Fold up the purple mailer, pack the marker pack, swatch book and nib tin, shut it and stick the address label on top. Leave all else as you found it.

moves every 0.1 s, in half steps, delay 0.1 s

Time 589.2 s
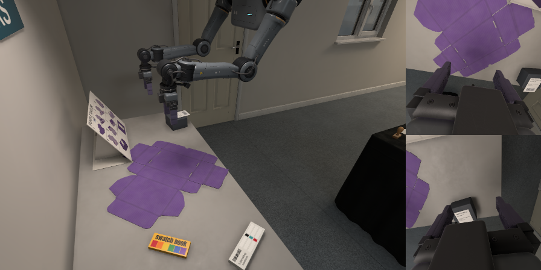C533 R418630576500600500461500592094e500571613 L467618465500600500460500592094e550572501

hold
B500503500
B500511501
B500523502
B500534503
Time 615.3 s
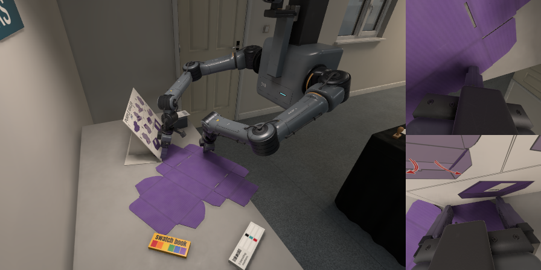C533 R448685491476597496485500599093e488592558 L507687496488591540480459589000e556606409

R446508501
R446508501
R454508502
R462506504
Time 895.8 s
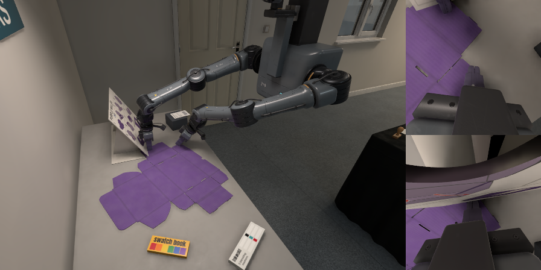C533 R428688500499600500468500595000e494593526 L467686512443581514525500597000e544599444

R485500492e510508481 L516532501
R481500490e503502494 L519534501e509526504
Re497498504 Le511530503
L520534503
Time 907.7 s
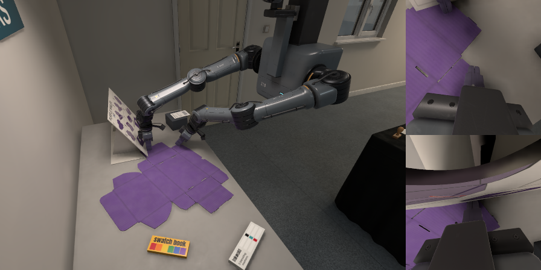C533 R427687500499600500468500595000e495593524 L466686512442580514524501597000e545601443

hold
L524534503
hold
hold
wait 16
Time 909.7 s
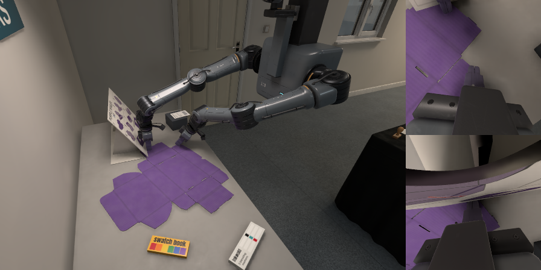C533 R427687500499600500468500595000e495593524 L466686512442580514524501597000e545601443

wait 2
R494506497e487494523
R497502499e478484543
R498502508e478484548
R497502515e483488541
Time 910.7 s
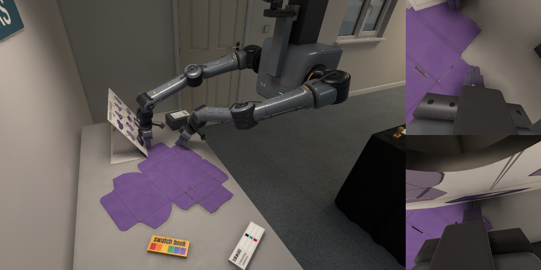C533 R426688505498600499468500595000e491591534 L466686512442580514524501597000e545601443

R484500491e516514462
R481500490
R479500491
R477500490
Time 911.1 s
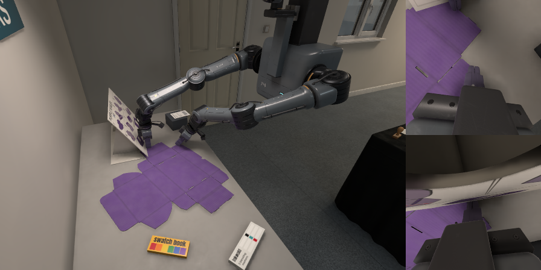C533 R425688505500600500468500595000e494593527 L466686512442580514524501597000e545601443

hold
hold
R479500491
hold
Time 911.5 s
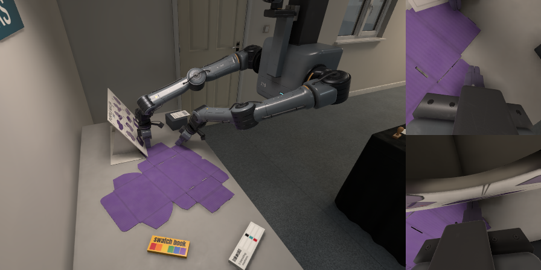C533 R425687505501600500468500595000e494593526 L466686512441580514524501597000e545601443

hold
hold
hold
hold
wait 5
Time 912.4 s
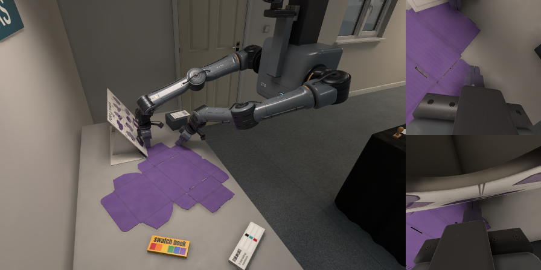C533 R425687505500600500468500595000e494593526 L466686512441580514524501597000e545601443

hold
hold
hold
hold
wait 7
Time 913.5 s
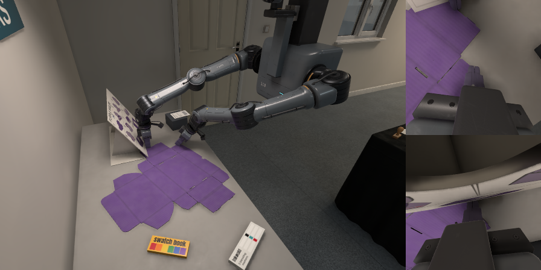C533 R425688505500600500468500595000e494594526 L466686512442580514524501597000e545601443

hold
hold
hold
hold
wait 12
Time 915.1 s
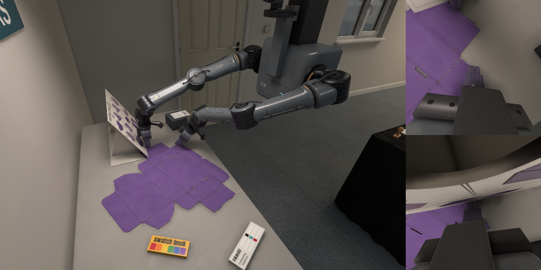C533 R425688505500600500468500595000e494594526 L466686512442580514524501597000e545601443

hold
hold
hold
hold
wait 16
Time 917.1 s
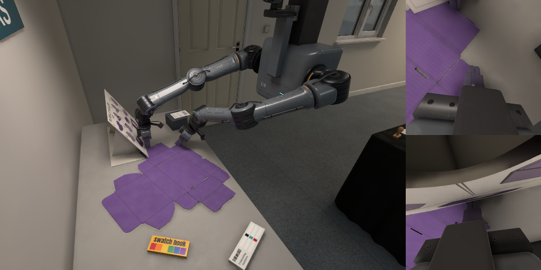C533 R425688505500600500468500595000e494594526 L466686512442580514524501597000e545601443

hold
hold
hold
hold
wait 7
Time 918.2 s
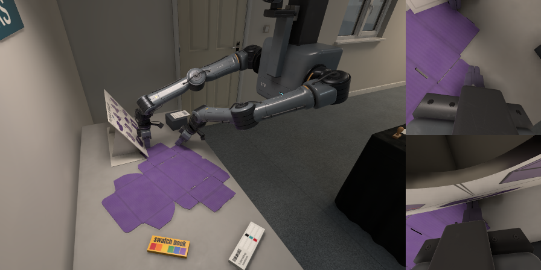C533 R425688505500600500468500595000e494594526 L466686512442580514524501597000e545601443

hold
hold
hold
hold
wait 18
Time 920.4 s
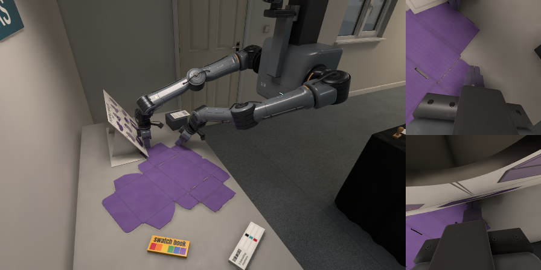C533 R424688505500600500468500595000e494594526 L466686512442580514524501597000e545601443

hold
hold
hold
hold
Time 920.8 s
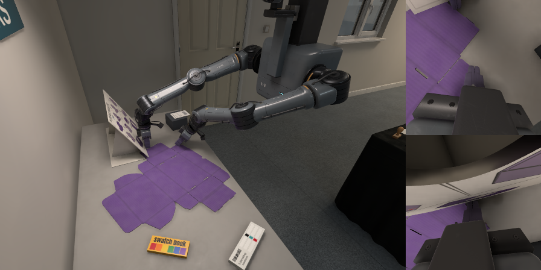C533 R424688505500600500468500595000e494594526 L466686512442580514524501597000e545601443

hold
hold
hold
hold
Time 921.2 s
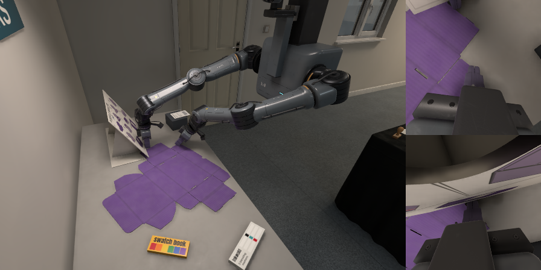C533 R424688505499600500468500595000e494594526 L466686512442580514524501597000e545601443

hold
hold
hold
hold
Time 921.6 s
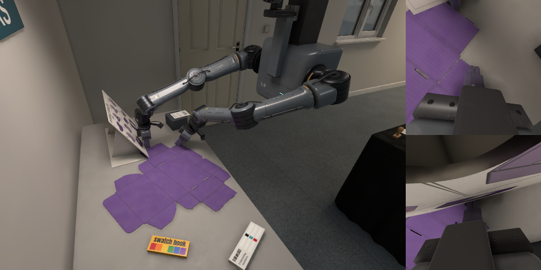C533 R424688505499600500468500595000e494594526 L466686512442580514524501597000e545601443

hold
hold
hold
hold
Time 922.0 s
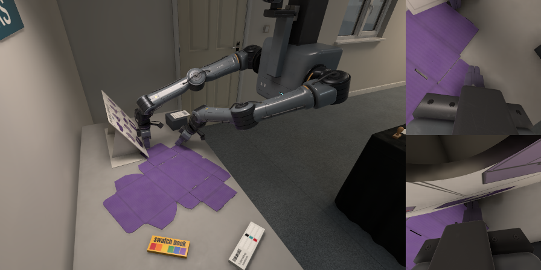C533 R424688505499600500468500595000e494594526 L466686512442580514524501597000e545601443

hold
hold
hold
hold
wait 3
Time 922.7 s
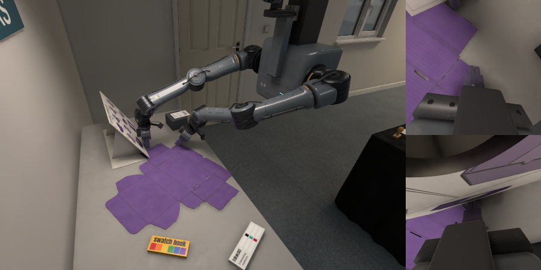C533 R424688505499600500468500595000e494594526 L466686512442580514524501597000e545601443

hold
hold
hold
hold
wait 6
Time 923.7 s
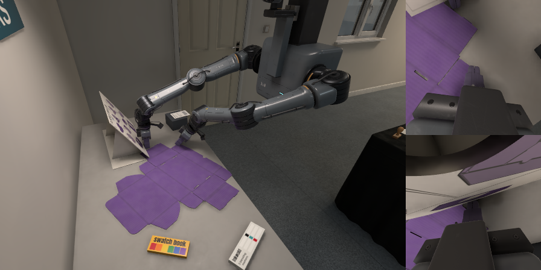C533 R424688505499600500468500595000e494594526 L466686512442580514524501597000e545601443

hold
hold
hold
hold
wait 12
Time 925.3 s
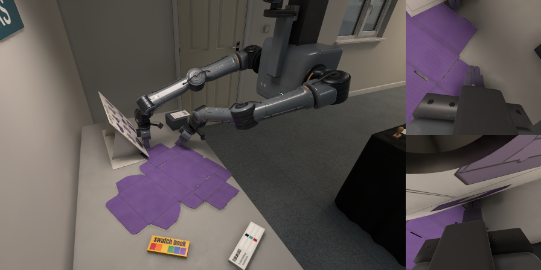C533 R424688504499600500468500595000e494594526 L466686512442580514524501597000e545601443

hold
hold
hold
hold
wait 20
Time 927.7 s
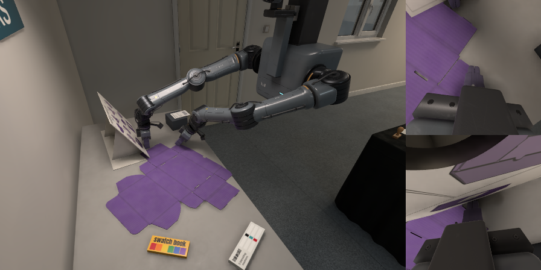C533 R423688504498600499468500595000e494594526 L466686512442580514524501597000e545601443

hold
hold
hold
hold
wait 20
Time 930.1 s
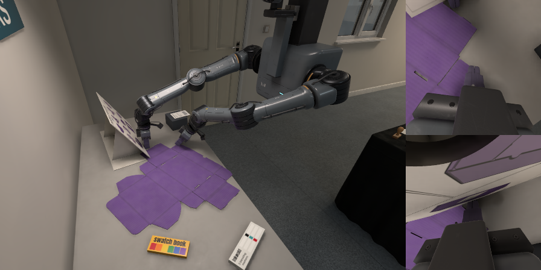C533 R423688504498600499468500595000e494594526 L466686512442580514524501597000e545601443

hold
hold
hold
hold
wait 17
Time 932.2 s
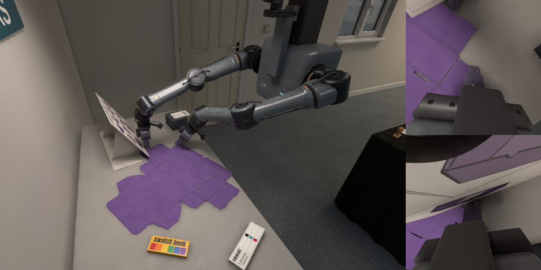C533 R423688504498600499468500595000e494594526 L466686512442580514524501597000e545601443

hold
hold
hold
hold
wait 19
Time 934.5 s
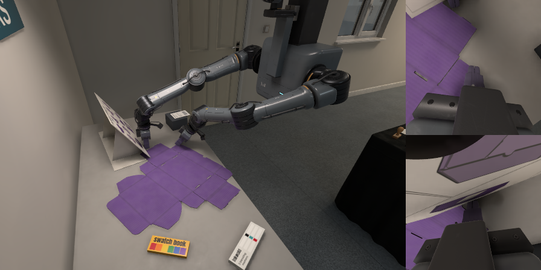C533 R423688504498600499468500595000e494594526 L466686512442580514524501597000e545601443

hold
R506498506499502503540e485484528
R515494512499500503540e469468566
R522492504498498501540e474470566
R528498485500496500540
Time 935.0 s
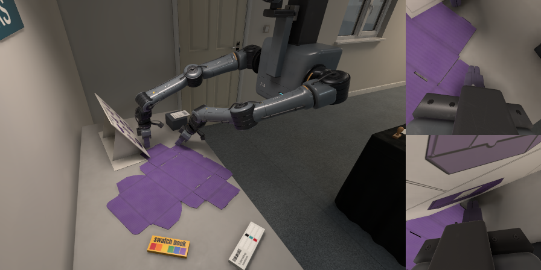C533 R424686506497600499468500595000e491591533 L466686512442580514525501597000e545602443

R532504472501494497540
R535506468501494497540
R535506468501494497540
R535504468500494496540
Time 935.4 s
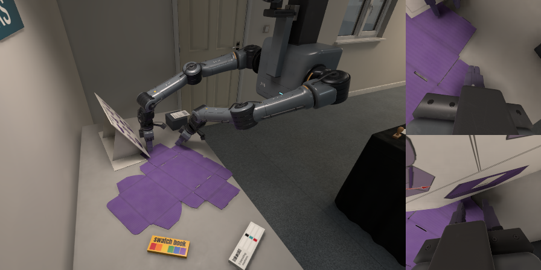C533 R429686499497600499464500593040e490588536 L466686512442580514525501597000e545601443

R532504470500494496540
R525506480501496497539
R519506490
R516506496
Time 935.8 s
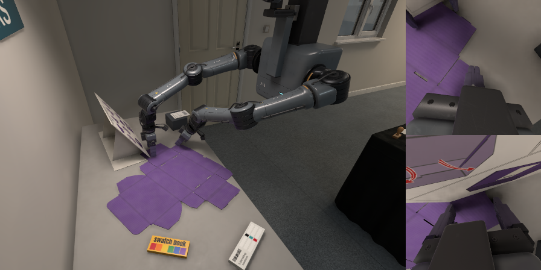C533 R433686493499600500461500592091e491588532 L466686512442580514525501597000e545601443

hold
hold
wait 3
R514506504
hold
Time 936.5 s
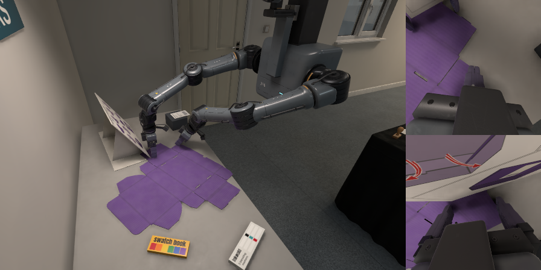C533 R433686493499600500461500592094e491588532 L466686512442580514525501597000e545601443

hold
hold
hold
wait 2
Re503514494
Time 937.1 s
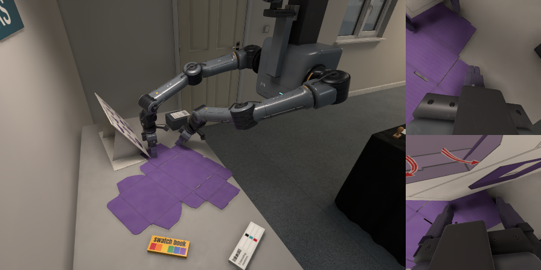C533 R434686493499600499461500592094e490588533 L466686512442581514525501597000e545601443

hold
Re505520493
hold
Re505518493
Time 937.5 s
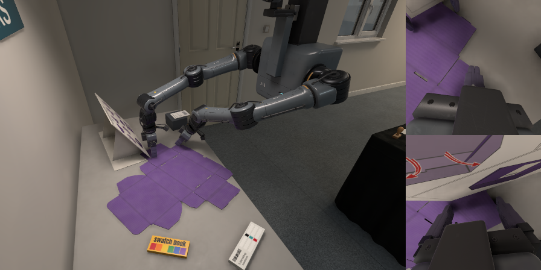C533 R434686493500600499461500592094e491591532 L466686512442581514525501597000e545601443

hold
Re504514495
hold
Re502512499
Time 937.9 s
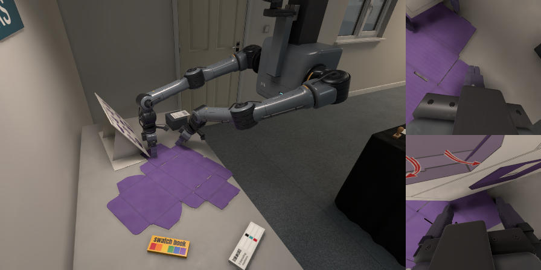C533 R434686493499600499461500592094e493594531 L466686512442581514525501597000e545601443

hold
Re504514503
Re503516505
Re502520512
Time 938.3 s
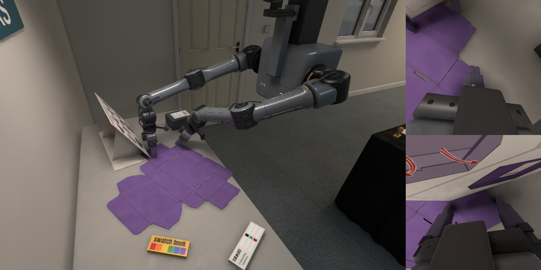C533 R434686493500600500461500592094e493596531 L466686512442581514525501597000e545601443

Re506530515
Re504526516
Re507530514
Re508528511
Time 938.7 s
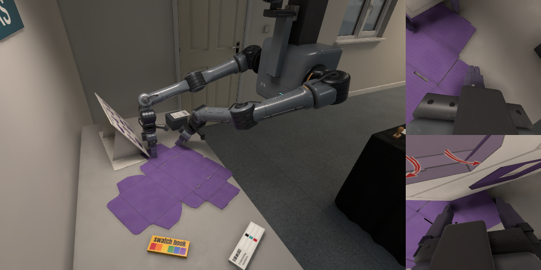C533 R434686493500600500461500592094e494599534 L466686512442581514525501597000e545601443

Re511534512
Re510532511
Re508524507
hold
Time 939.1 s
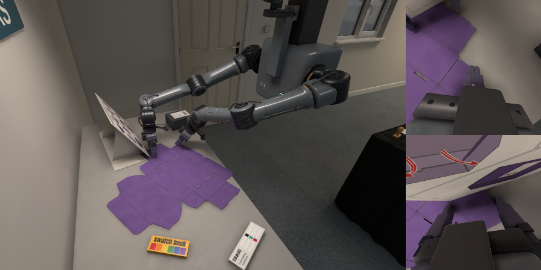C533 R434686493500600500461500592094e495605536 L466686512442581514525501597000e545601443

hold
hold
hold
R502506495501498497500
R494504489
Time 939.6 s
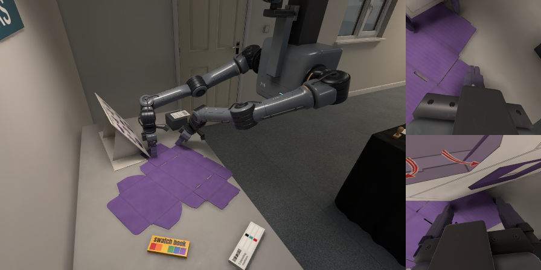C533 R434686493499600500461500592094e496607537 L466686512442581514525501597000e545601443

R491502487e498476474
R492506493500500500496e500484482
R498508496500498500500e500492491
R500504500500496500492e501500497
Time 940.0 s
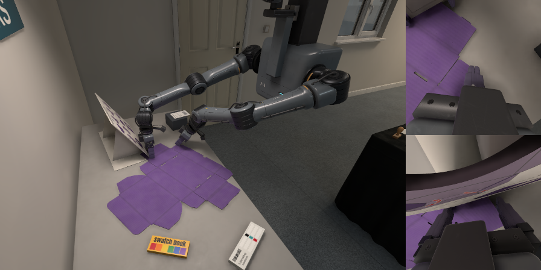C533 R430686491501600500460500592094e495601531 L466686512442581514525501597000e545601443

R501506502502494499500e502504499
R498506505501494502500
R496506505498494501500
R491506505498492501500e498498501
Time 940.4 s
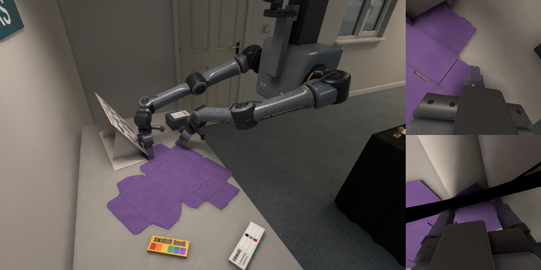C533 R429686491501600501457500590087e495601530 L466686512442580514525501597000e545601443

R488506502e501504502
R485508501496494502507e501508506
R485508501495494503500e501508506
Re499508507
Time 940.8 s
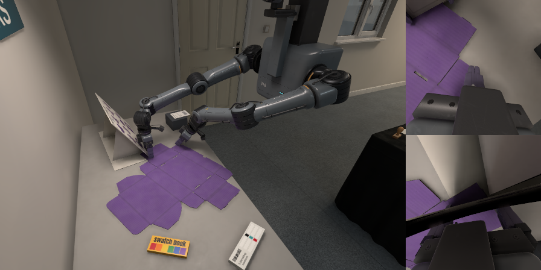C533 R429686491503600503456498590089e495600529 L466686512442580514524501597000e545601443

R487508500
hold
hold
hold
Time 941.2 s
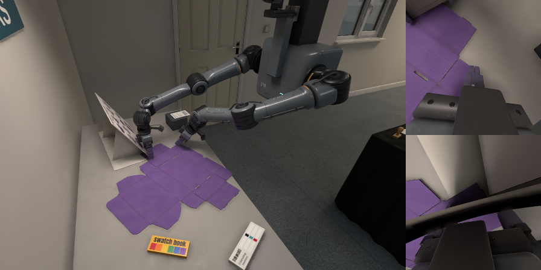C533 R429686491503600503456498590089e495600529 L466686512441580514524501597000e545601443

hold
hold
hold
hold
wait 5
